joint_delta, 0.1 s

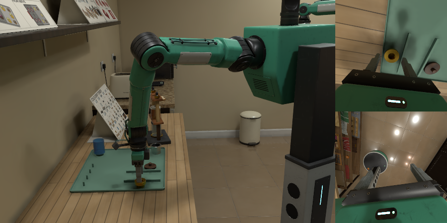R joints 16 115 -3 125 118 -87 29, 374 -445 1349, 0 0 -100, 0 -100 0, 110. L joints 45 103 -106 107 78 -29 73, 198 637 909, 0 0 -100, 90 -44 0, 64. Torso joints 836. Camera -974 1066 1555, 86 -42 -29, -44 -90 -3

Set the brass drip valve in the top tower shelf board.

R499500501500500500500500 L495479492484491514513500
